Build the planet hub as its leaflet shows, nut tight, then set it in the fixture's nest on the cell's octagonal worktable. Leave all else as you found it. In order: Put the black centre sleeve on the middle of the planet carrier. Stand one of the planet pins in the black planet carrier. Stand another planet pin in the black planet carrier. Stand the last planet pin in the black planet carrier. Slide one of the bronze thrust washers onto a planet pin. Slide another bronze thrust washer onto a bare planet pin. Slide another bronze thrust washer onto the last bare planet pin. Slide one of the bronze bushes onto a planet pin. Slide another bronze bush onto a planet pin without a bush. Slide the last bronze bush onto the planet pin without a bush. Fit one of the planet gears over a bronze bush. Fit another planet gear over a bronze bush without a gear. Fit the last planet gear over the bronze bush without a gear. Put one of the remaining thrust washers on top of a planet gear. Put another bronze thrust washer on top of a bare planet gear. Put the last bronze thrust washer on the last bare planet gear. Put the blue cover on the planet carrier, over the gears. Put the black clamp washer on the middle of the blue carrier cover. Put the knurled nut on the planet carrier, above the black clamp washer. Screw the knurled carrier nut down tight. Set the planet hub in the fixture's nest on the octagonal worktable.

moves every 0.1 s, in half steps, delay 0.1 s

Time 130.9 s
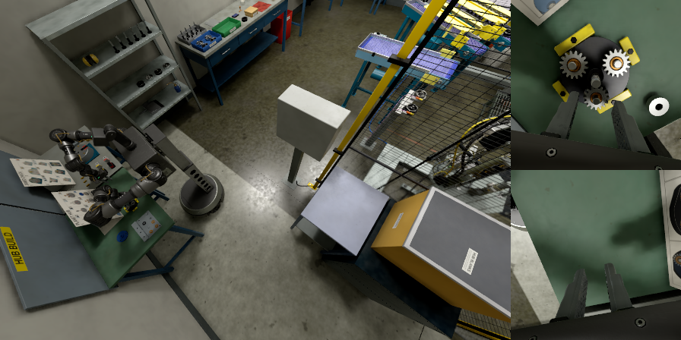C564 R152820388500600500435500424024e127726437 L206833343491600499491500600043e242741297

L548460467500520498500e546460464
L571490448499532496497
L589508436499540496500
L599514428499542496500
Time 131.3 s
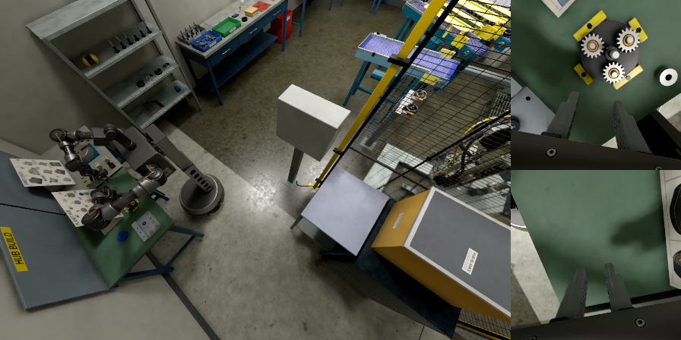C564 R152820388500600500435500424024e127726437 L216826335492600500506501600040e251733291

L601516427500542494500
L601518427498542493500e600508441
L601518429498542493500e605508446
L599516428499542496500e613510455
